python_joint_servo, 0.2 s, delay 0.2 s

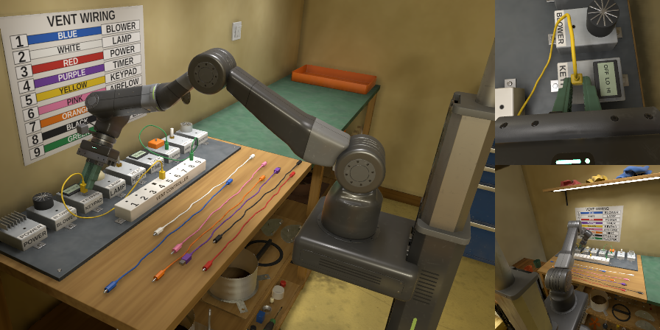R joints -9 72 33 37 71 -91, 787 186 79, 2 57 -82, 100 -3 1, 15. Torso joints 503. Base. Camera -54 988 695, 35 -83 -43, -90 -42 7
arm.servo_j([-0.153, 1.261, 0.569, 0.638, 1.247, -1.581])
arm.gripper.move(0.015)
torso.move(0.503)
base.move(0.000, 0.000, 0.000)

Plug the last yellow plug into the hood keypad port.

arm.servo_j([-0.152, 1.289, 0.559, 0.640, 1.234, -1.590])
arm.gripper.move(0.000)
